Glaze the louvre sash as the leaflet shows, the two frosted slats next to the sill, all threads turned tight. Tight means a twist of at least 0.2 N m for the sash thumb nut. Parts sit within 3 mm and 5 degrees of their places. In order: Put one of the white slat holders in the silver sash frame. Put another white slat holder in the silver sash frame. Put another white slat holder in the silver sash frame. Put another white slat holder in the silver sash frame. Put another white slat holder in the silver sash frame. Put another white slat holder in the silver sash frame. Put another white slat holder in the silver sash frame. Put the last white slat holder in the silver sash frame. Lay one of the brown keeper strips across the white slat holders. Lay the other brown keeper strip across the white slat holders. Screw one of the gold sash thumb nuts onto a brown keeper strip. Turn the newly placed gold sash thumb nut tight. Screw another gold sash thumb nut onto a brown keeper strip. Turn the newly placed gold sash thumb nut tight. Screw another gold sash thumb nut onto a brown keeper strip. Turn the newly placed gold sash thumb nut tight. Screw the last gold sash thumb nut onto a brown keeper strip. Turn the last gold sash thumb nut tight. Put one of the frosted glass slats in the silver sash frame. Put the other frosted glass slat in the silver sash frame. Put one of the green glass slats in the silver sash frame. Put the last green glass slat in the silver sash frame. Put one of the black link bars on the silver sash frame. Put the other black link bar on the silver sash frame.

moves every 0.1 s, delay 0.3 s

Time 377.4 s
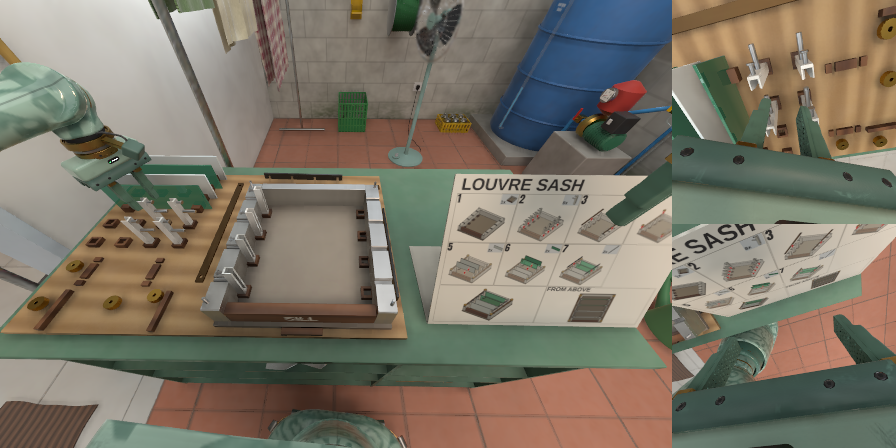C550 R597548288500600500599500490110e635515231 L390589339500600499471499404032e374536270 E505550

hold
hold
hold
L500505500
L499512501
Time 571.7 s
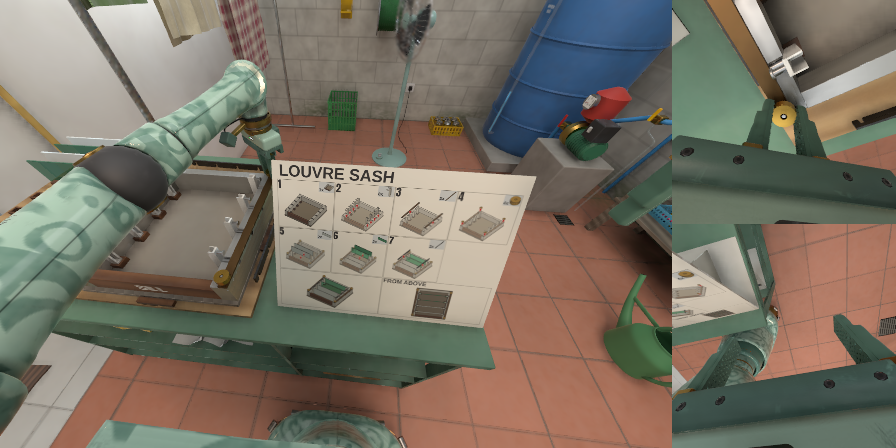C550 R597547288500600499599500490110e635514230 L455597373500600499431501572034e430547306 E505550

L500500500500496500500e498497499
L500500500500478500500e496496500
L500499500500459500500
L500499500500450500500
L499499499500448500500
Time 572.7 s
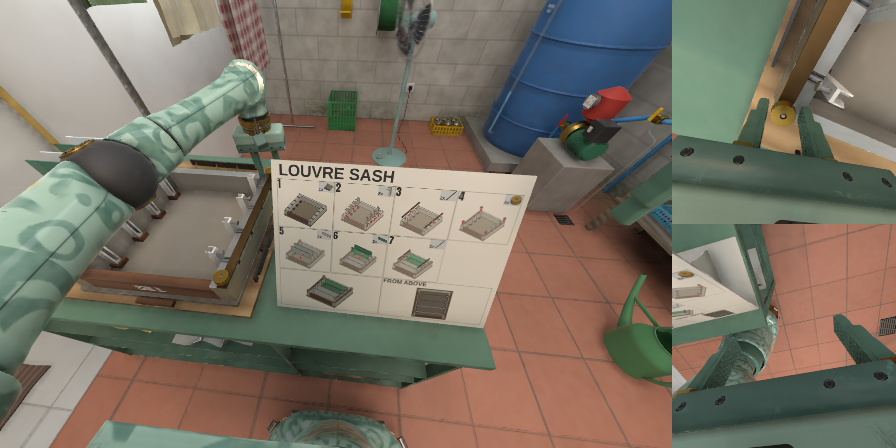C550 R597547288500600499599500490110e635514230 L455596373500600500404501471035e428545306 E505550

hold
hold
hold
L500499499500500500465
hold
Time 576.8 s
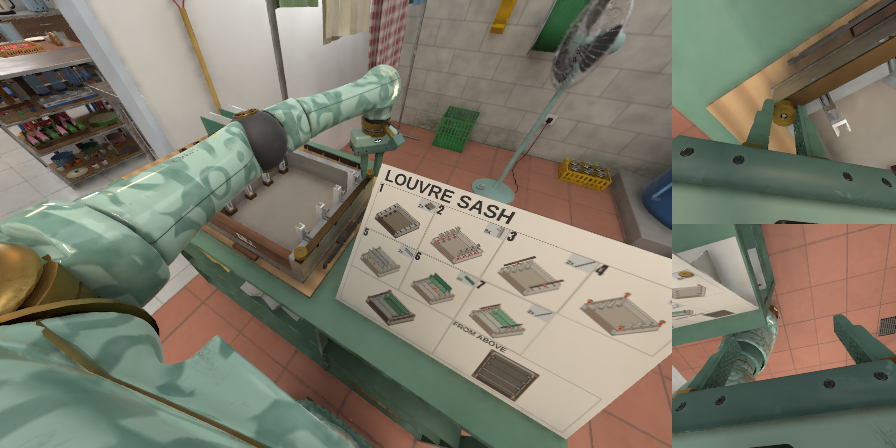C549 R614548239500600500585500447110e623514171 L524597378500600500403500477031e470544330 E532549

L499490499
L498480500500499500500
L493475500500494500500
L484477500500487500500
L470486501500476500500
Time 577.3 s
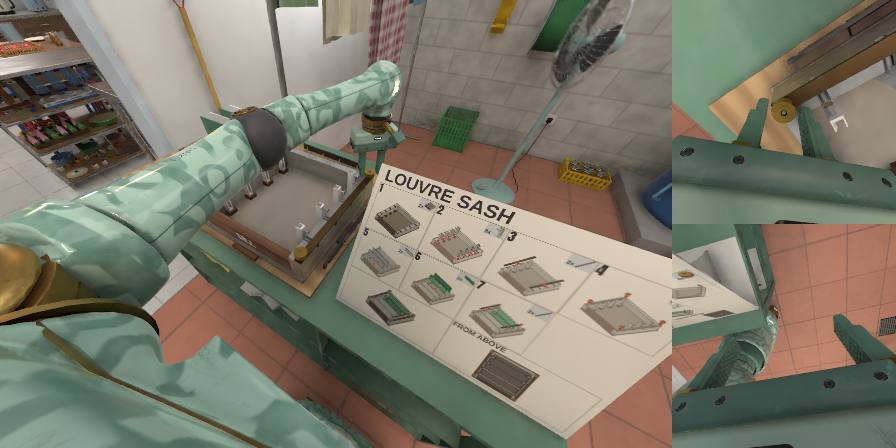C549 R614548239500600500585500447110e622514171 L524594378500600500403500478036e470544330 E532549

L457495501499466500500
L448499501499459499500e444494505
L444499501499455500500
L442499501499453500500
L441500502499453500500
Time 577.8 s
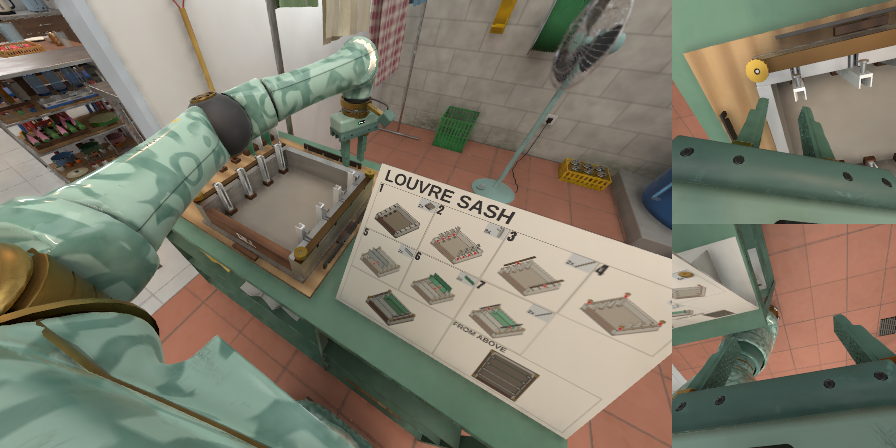C549 R614548239500600500585500447110e623514171 L509586378501600501421501439036e456540333 E532549

L441500502499453500500
L442500501499453500500
L442500501499453500500
L441500501499454500500
L442500501499454499500
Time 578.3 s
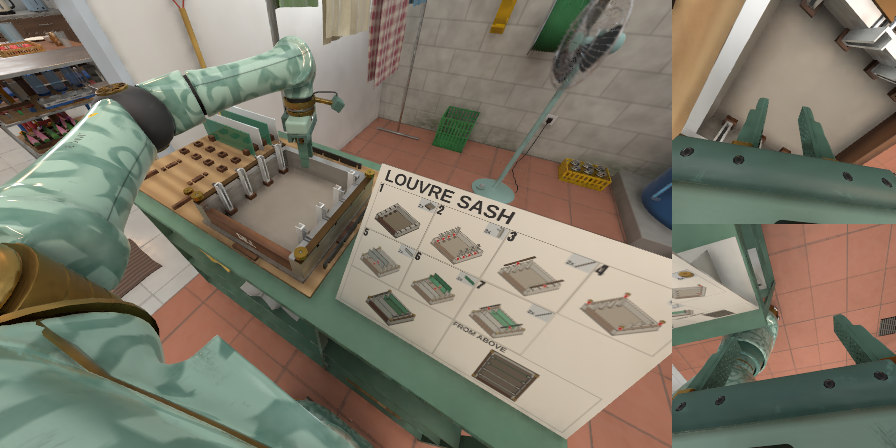C549 R614548239500600500585500447110e623514171 L478586379501600502496502400036e427536331 E532549

L443499501499454499500
L442499501499453500500
L442500501499453500500
L442501502499454500500
L443503502499455500500
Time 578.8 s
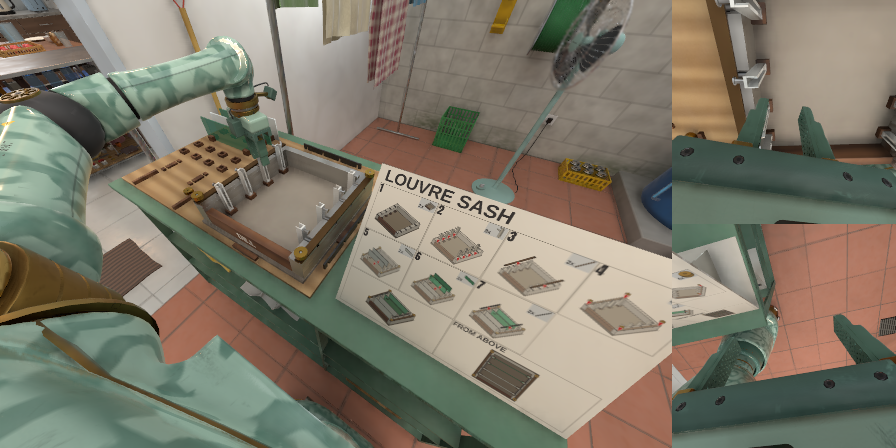C549 R614548239500600500585500447110e623514171 L446586380501600501575500434036e406535321 E532549

L444514501499455500500
L444525501500455500500
L444531501500455500500
L446532501500456500500
L450529502500460500500
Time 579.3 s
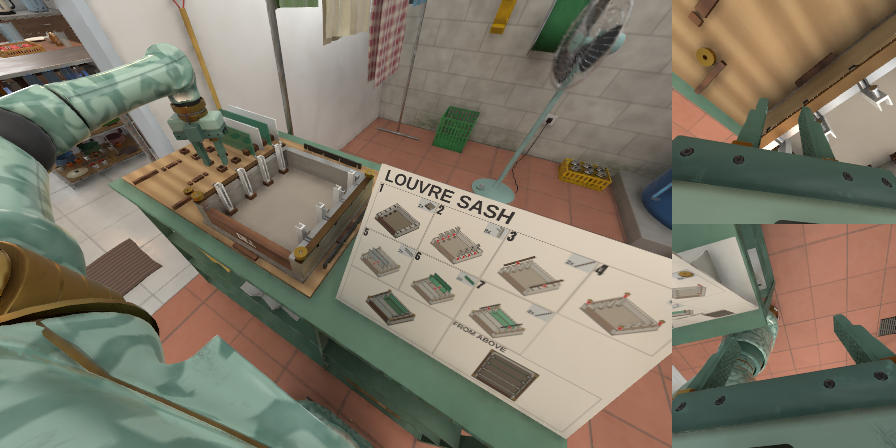C549 R614548239500600500585500447110e623514171 L415591380500600500599500516036e394536312 E532549

L457525502500465500500
L470518501500475500500
L482511501501485500500
L492505500501493500500
hold
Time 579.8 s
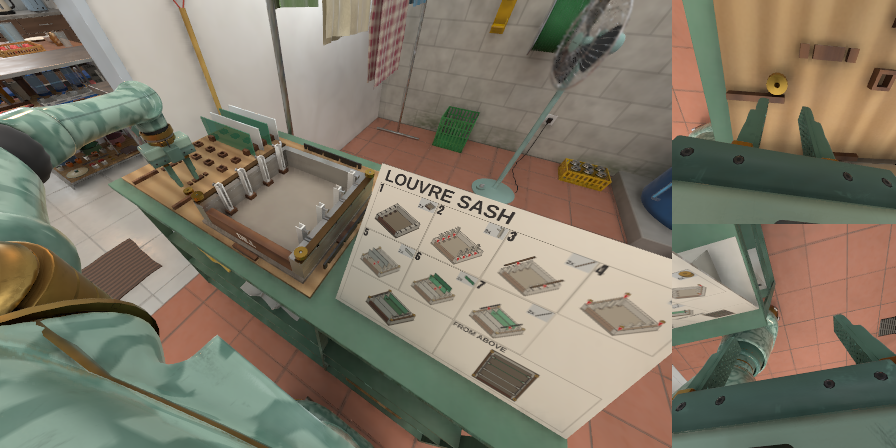C549 R614548239500600500585500447110e623514171 L388606381500600500561500579036e391539309 E532549

hold
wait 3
L501500500
hold
hold
hold
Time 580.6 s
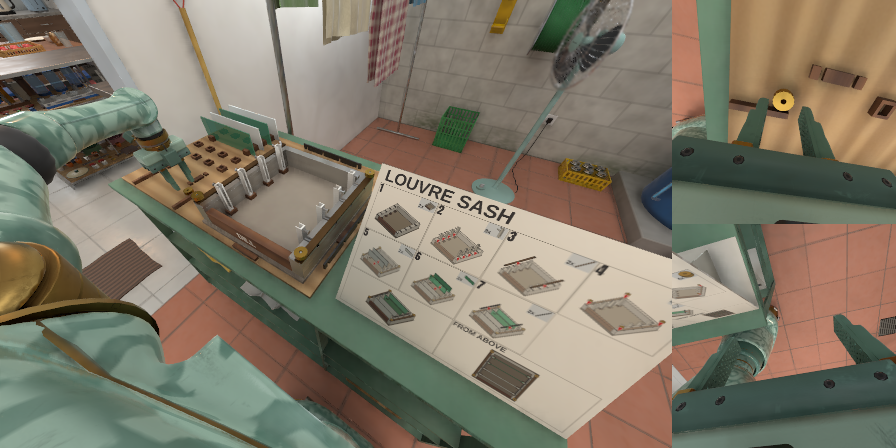C549 R614548239500600500585500447110e623514171 L385608381500600501553499585036e392540310 E532549

L499507499499500501500
L499514499
L499517500499500501500
L500515500
L500509500e503500502
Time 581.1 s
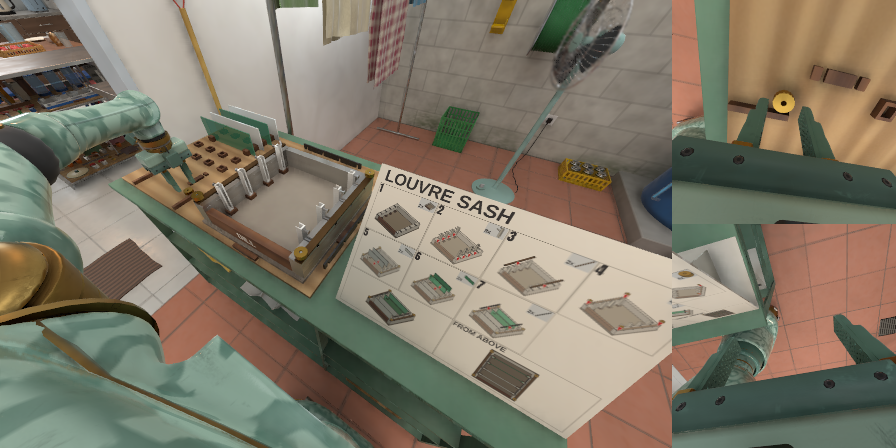C549 R614548239500600500585500447110e623514171 L385612381500600500553501585036e393541311 E532549

Le501498500
hold
hold
L500499499500500500463
hold
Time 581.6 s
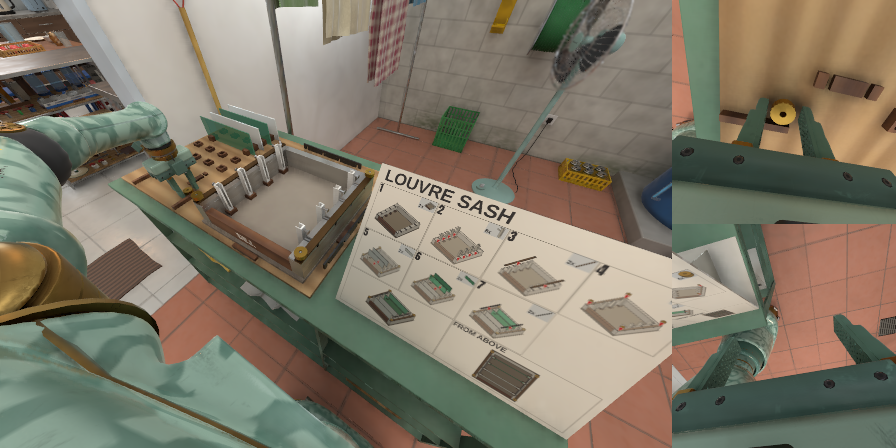C549 R614548239500600500585500447110e623514171 L385616381499600499553501585036e394542312 E532549

hold
L500500500
L500498500
L500490500
L502481499
L512473498
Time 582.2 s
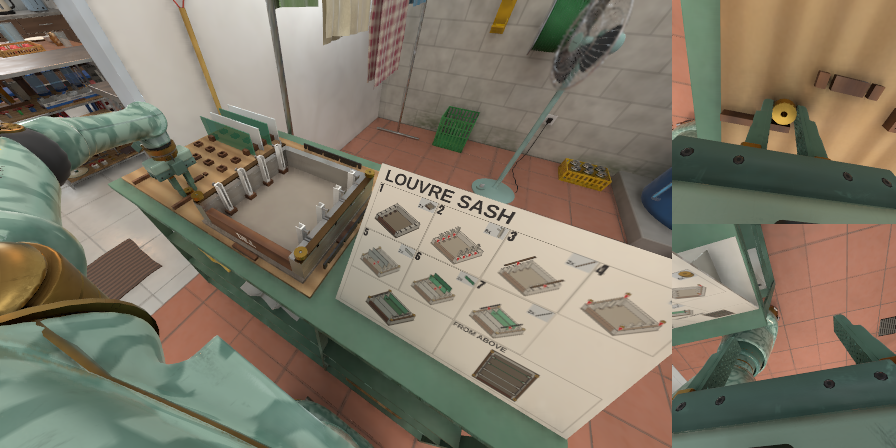C549 R614548239500600500585500447110e623514171 L385616381499600499553501585026e394542312 E532549

L524467497
L538467496
L549470494
L554472494
L555472494
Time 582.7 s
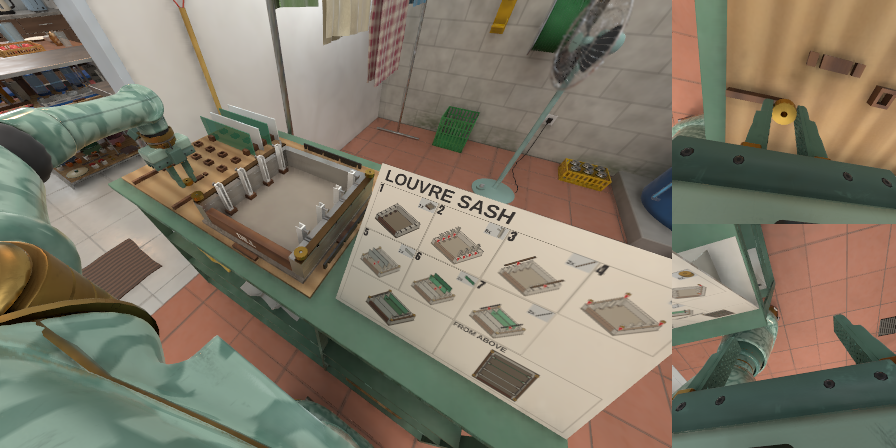C549 R614548239500600500585500447110e623514171 L392603380499600500553501585026e390538309 E532549

L556473494
L557476494e514490514
L559484494
L561491494
L561497493
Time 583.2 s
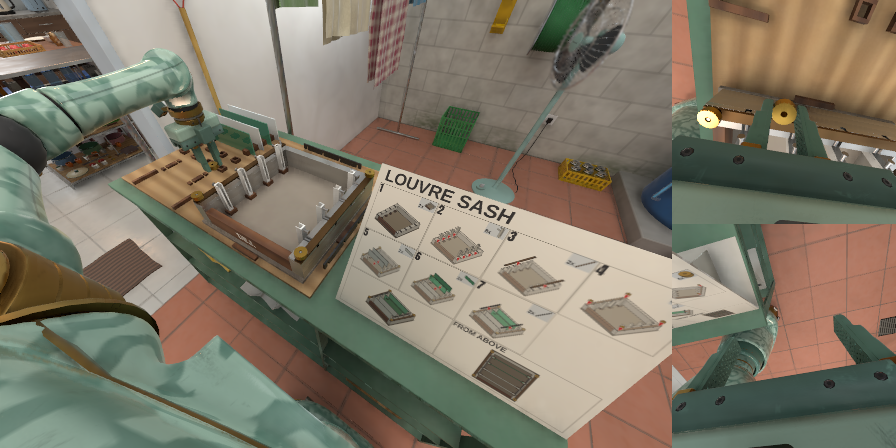C549 R614548239500600499585500447110e623514171 L418589378498600500553501585026e392536311 E532549

L561498493
L561498494
L561498494
L561499493
L560499493
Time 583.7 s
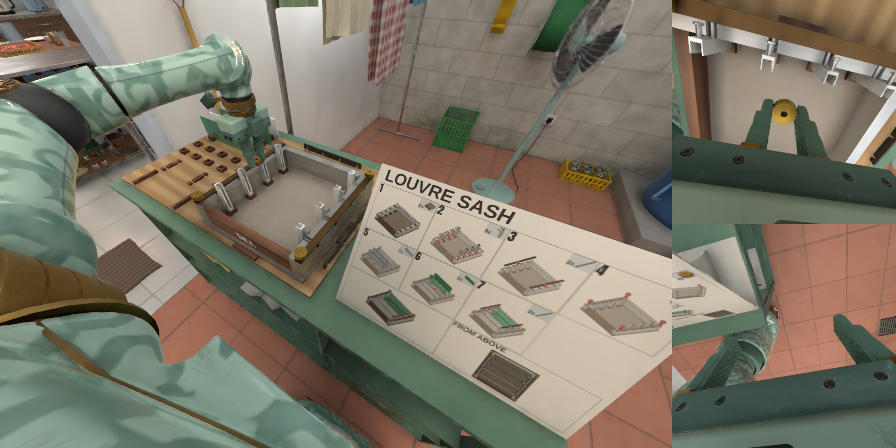C549 R614548239500600499585500447110e623514171 L451585375499600500553501585026e405532321 E532549

L558498494
L555498494
L541498496
L526499497
L512499499
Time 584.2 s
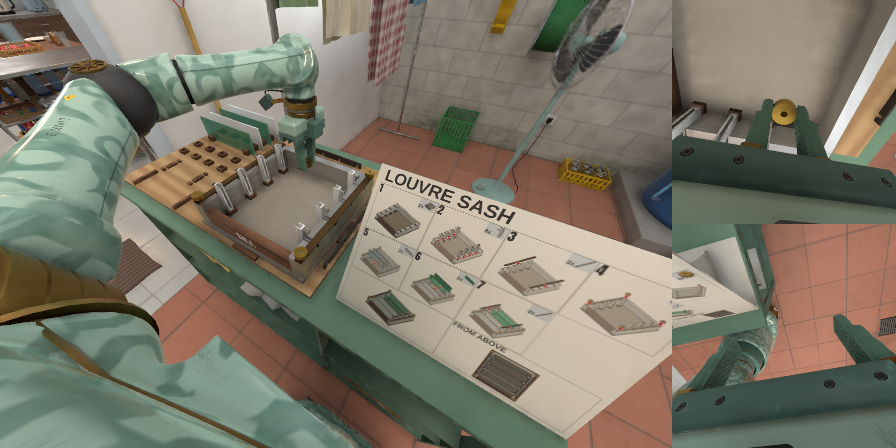C549 R614548239500600499585500447110e623514171 L487584371499600499553501585026e431529331 E532549

hold
hold
hold
hold
hold
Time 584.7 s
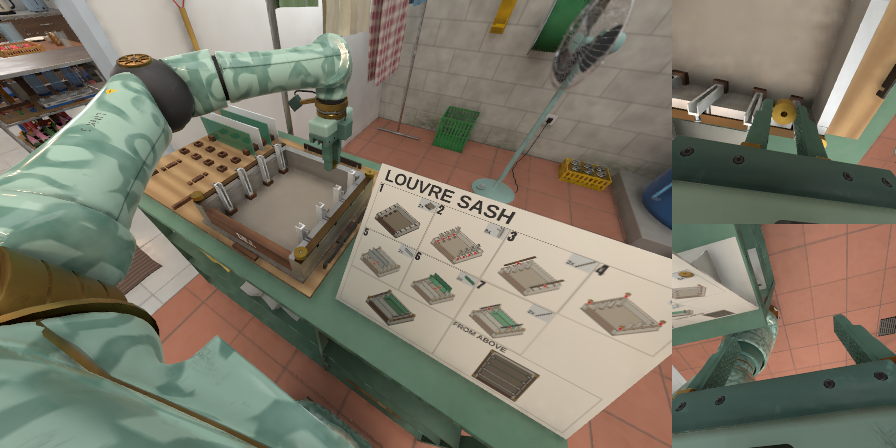C549 R614548239500600500585500447110e623514171 L498584371499600500553501585026e437529332 E532549

L499499499
hold
L499499500
L499499500
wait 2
B500501499
B499504498
B497509496
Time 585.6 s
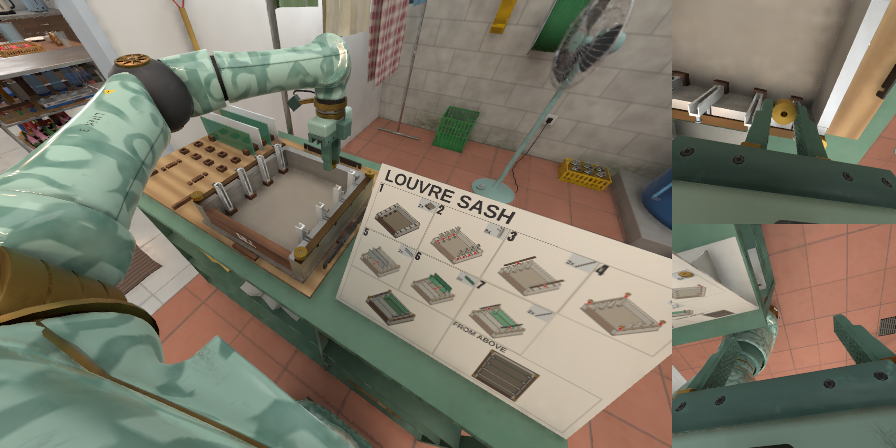C549 R614548239500600500585500447110e623514171 L497584371499600500553501585026e437529332 E532549

B495514493
B494518490
B493523487
B492528485
B491532483
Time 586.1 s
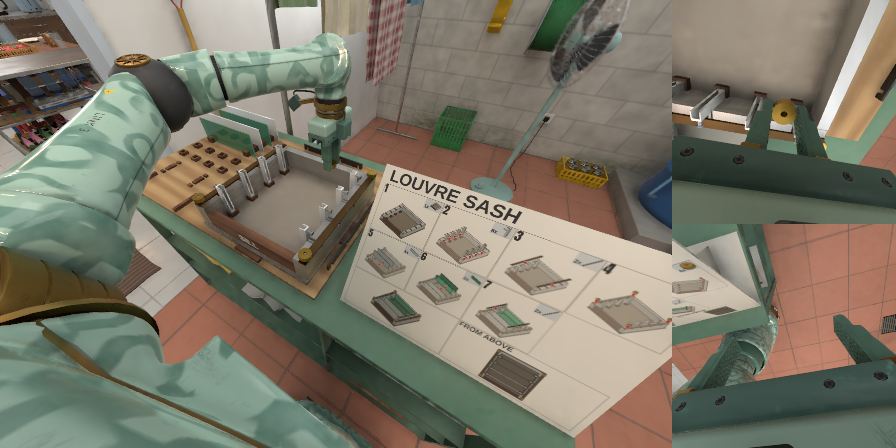C549 R614548239500600500585500447110e624514171 L497584371499600500553501585026e437529332 E532549

B490536481
B488539478
B487543476
B487546475
B486549474
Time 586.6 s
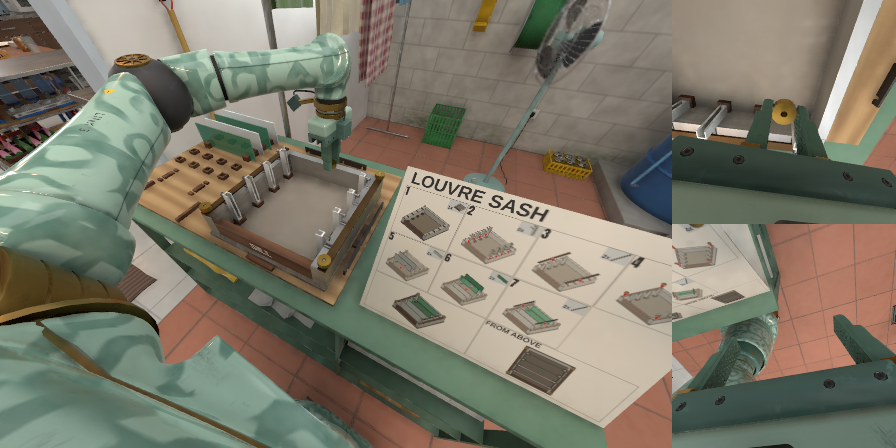C549 R614548239500600500585500447110e625514171 L497584371499600500553501585026e438529331 E532549

B485552473
B484554471
B484556470
B484558469
B483558469
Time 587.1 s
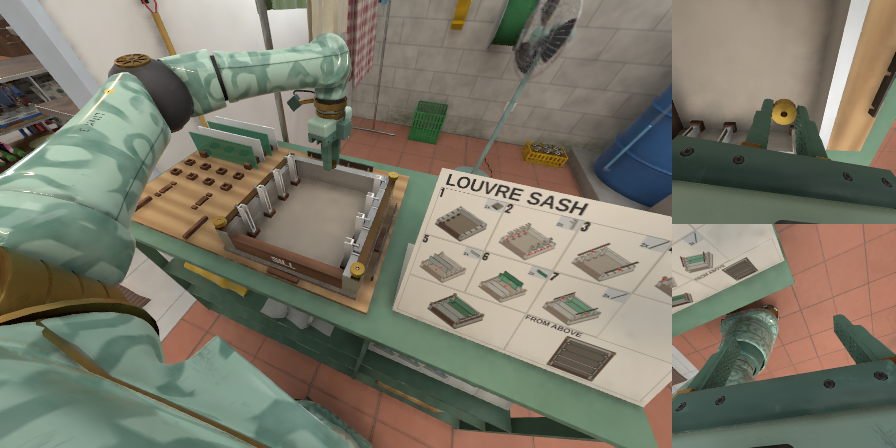C549 R614548239500600500585500447110e623514171 L497584371499600500553501585026e437529332 E532549

B483559468
B484559468
B483559469
B483558469
B484557469
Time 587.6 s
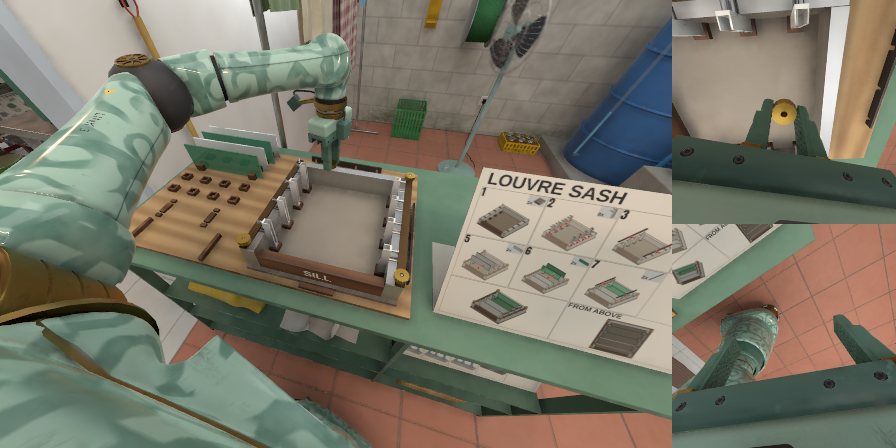C549 R614548239500600500585500447110e626514172 L497584371499600500553501585026e438529331 E532549

B484556470
B484554471
B485552472
B486549474
B487547475
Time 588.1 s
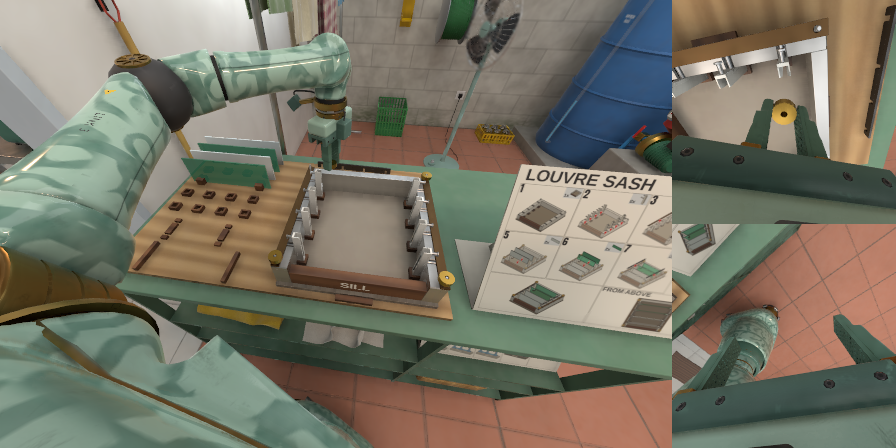C549 R614548239500600500585500447110e623514171 L497584371499600500553501585026e437529332 E532549

B488544477
B488540478
B489536480
B490532483
B492528485
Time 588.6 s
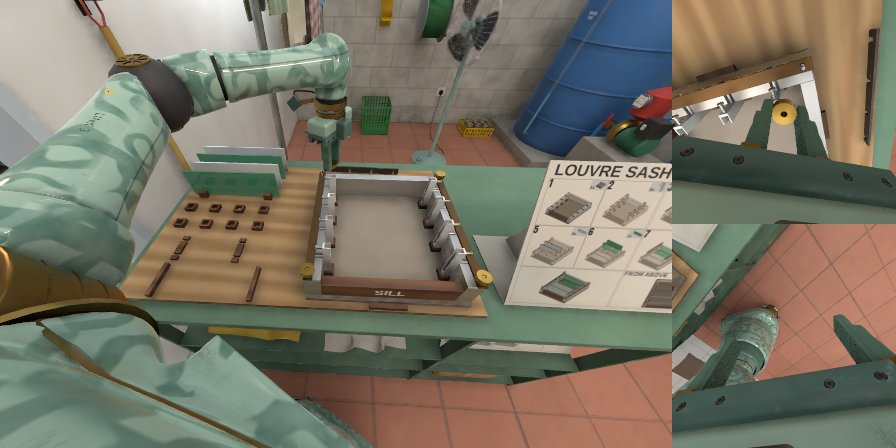C549 R614548239500600500585500447110e625514171 L497584371499600500553501585026e438529331 E532549

B493524487
B494519490
B495514492
B497510495
B499505497
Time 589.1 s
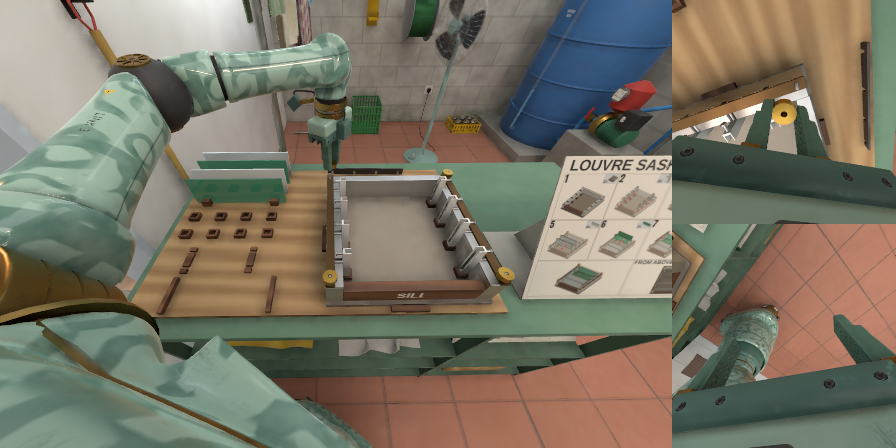C549 R614548239500600500585500447110e624514171 L497584371499600500553501585026e437529332 E532549

hold
hold
hold
hold
hold
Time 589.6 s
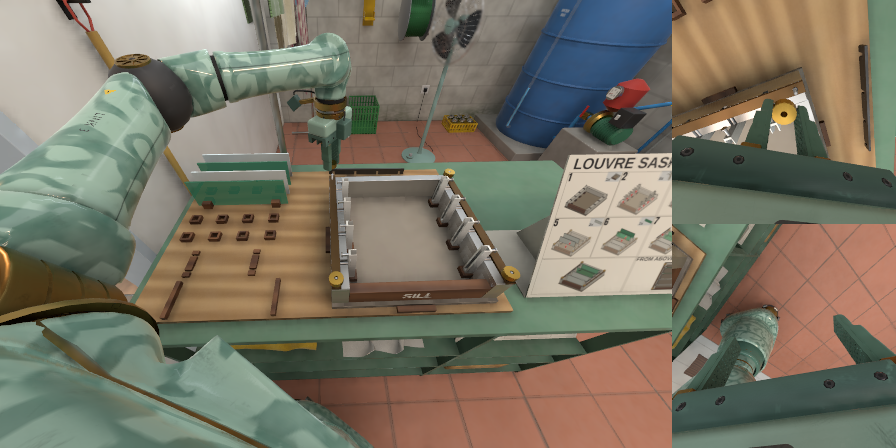C549 R614548239500600500585500447110e622514171 L497584371499600500553501585026e437529332 E532549

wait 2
L500500500
L500505504500497500500
L500511507500493500500
L500515508500493499500
L500515507500494499500
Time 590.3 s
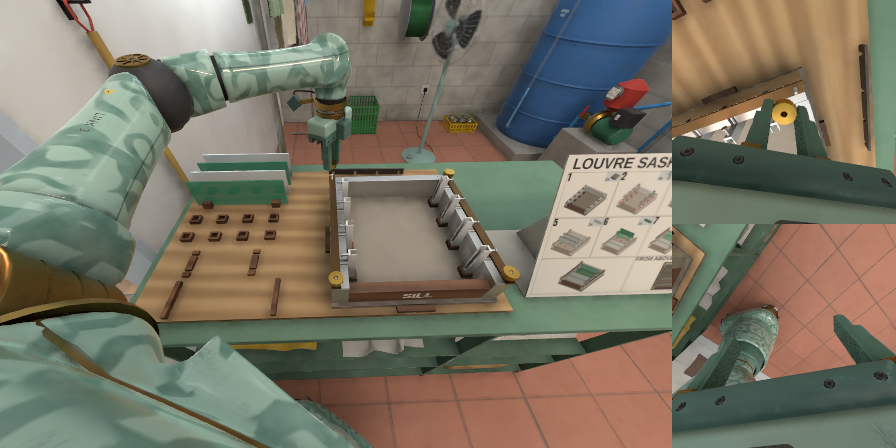C549 R614548239500600500585500447110e623514171 L497585371499600500553501585026e437529332 E532549

L500508504
L499502501500499500500
hold
hold
hold
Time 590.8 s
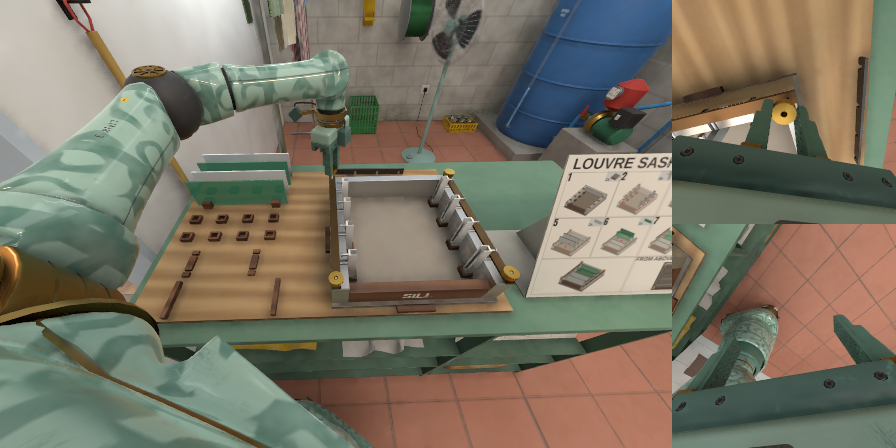C549 R614548239500600500585500447110e623514171 L497591374500600499544501590026e439532333 E532549

L500501500
L500503501501500500500
L500504501
L500504500
L500505499
